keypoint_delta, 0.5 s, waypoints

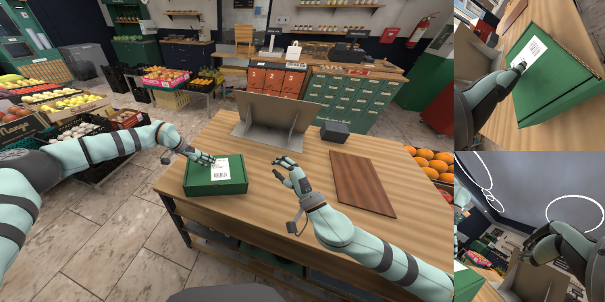R 153 352 313, -45 38 81, -7 -92 39, 14, tips 13 26 104, 18 53 105, 3 53 105. L -137 477 433, -15 99 9, -96 -12 -27, 26, tips 47 -87 63, 22 -121 81, 4 -130 85. Base. Camera 1418, 0 67 74, 100 0 0

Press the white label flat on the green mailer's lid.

R501500500499495501500504498t500500500i500500500m500500500 L548490504502500501494500498t500500501i500500499m500501501 B500500500
